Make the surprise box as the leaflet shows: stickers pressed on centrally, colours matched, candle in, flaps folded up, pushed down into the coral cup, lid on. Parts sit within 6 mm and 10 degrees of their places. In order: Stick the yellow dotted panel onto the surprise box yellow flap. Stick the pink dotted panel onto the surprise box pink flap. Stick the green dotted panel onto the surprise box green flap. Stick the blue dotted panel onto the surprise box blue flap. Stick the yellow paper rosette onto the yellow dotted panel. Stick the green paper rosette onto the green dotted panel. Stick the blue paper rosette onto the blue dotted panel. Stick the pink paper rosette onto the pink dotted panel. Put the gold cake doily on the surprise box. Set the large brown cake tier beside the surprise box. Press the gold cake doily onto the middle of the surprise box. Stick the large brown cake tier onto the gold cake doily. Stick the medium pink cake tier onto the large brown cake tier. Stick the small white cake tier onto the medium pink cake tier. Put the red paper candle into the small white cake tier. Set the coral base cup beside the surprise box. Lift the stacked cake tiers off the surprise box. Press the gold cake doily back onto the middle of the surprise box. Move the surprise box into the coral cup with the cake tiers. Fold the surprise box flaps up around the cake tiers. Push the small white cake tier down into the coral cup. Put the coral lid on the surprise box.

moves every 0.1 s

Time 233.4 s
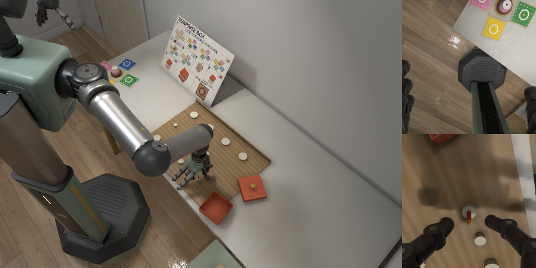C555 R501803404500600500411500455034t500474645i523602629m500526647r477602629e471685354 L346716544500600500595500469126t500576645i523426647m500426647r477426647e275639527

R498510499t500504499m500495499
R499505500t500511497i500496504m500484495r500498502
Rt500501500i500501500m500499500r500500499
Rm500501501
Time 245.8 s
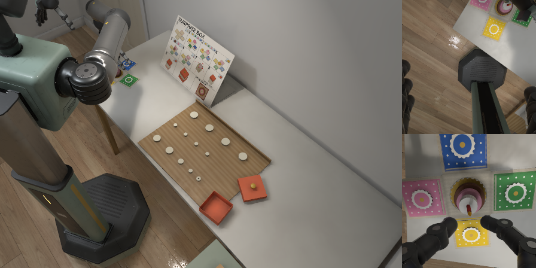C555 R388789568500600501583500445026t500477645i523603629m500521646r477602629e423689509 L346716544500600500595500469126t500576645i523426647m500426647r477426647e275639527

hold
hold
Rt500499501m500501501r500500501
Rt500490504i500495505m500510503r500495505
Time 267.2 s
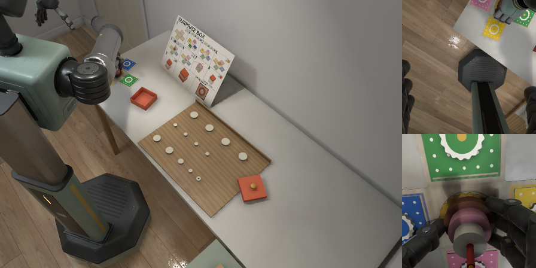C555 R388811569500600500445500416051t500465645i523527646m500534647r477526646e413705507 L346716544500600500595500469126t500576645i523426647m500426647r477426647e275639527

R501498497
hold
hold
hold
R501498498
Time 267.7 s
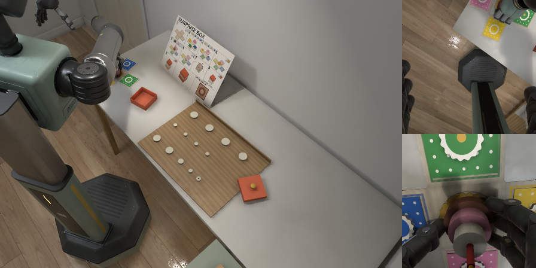C555 R388811569500600500445500416051t500465645i523527646m500534647r477526646e414705507 L346716544500600500595500469126t500576645i523426647m500426647r477426647e275639527

R501496498
R501494498
R501492497
R501491497
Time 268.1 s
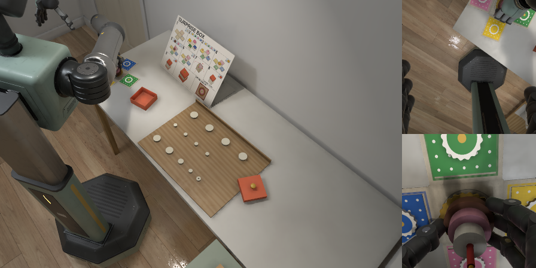C555 R388808569500600500445500416051t500465645i523527646m500534647r477526646e415703508 L346716544500600500595500469126t500576645i523426647m500426647r477426647e275639527

R501492498
R501494498
hold
hold
hold
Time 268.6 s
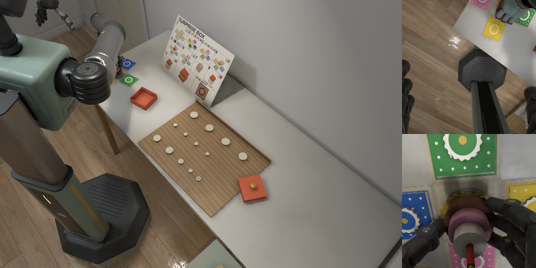C555 R388807569500600500445500417051t500465645i523527646m500534647r477526646e417702508 L346716544500600500595500469126t500576645i523426647m500426647r477426647e275639527

R499503498
R499507497
R500507497
R501506498
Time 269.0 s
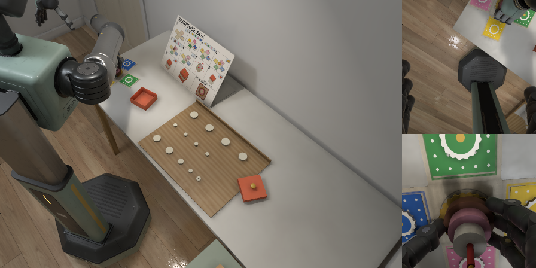C555 R388809569500600500445500416051t500465645i523527646m500534647r477526646e415704507 L346716544500600500595500469126t500576645i523426647m500426647r477426647e275639527

R501505498
R500503498
R500502498
R501503498
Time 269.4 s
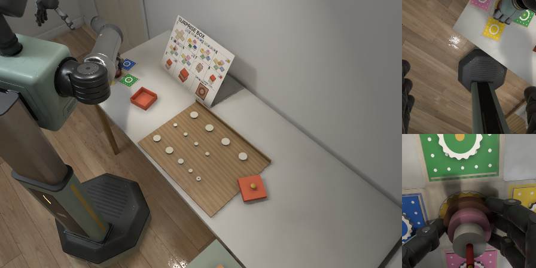C555 R388811569500600500445500416051t500465645i523527646m500534647r477526646e413705507 L346716544500600500595500469126t500576645i523426647m500426647r477426647e275639527

R501504498
hold
R501504498
hold
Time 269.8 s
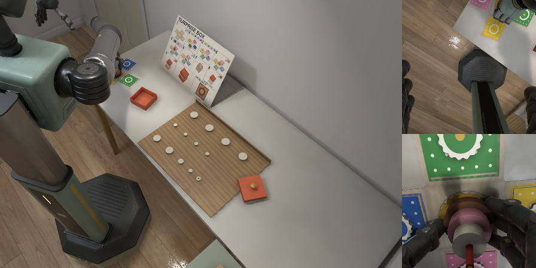C555 R388811569500600500445500416051t500465645i523527646m500534647r477525646e412706507 L346716544500600500595500469126t500576645i523426647m500426647r477426647e275639527

hold
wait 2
R501502497
R501499497
R501498498
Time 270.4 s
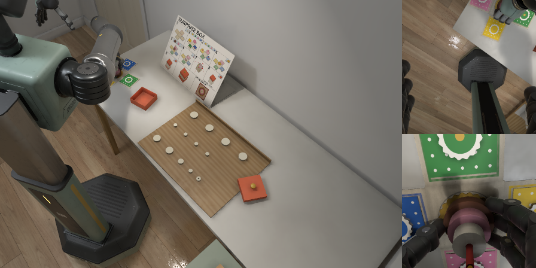C555 R388811569500600500445500416051t500465645i523527646m500534647r477525646e413705507 L346716544500600500595500469126t500576645i523426647m500426647r477426647e275639527

R501496498
R501495498
R501494498
R500493497
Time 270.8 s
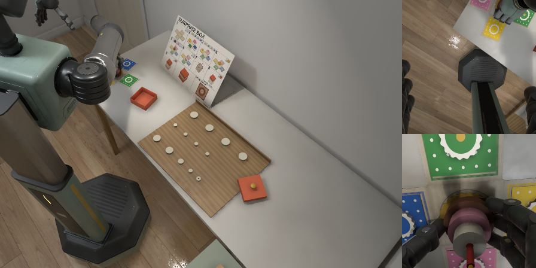C555 R388809569500600500445500416051t500465645i523527646m500534647r477525646e414704507 L346716544500600500595500469126t500576645i523426647m500426647r477426647e275639527

R501493498
R501494498
R501495497
hold
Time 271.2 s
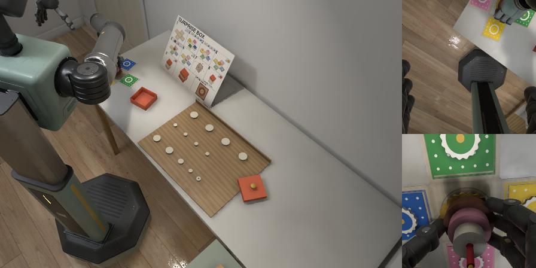C555 R388807568500600500445500416051t500465645i523527646m500534647r477525646e416703508 L346716544500600500595500469126t500576645i523426647m500426647r477426647e275639527

R501498498
hold
hold
R501502499t500510499i500496499m500490498r500498500
R501505499t500508499i500497499m500491498r500499500
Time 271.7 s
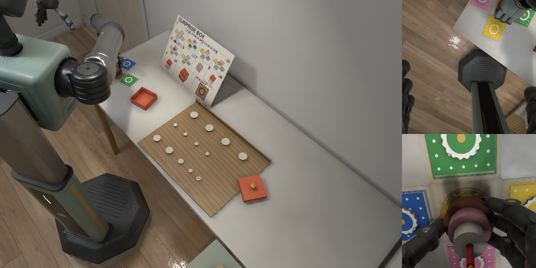C555 R388808569500600500445500416051t500465645i523527646m500534647r477525646e415703508 L346716544500600500595500469126t500576645i523426647m500426647r477426647e275639527

R501506498t500507500r500499500
R501505498t500506500i500498500m500492499r500501500
R501504498i500499500
R501504498t500506499m500493499
